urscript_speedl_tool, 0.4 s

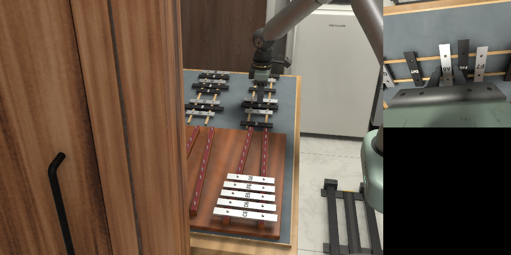R 228 817 1498, 0 100 0, -20 0 -98, 32. Base. Camera 1714, -2 53 85, 100 3 0

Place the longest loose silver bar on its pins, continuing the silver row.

speedl(in_tool([0.000, -0.001, 0.016, -0.01, -0.02, 0.00]), a=5)
rq_move(182)
set_base([0.000, 0.000, 0.000])
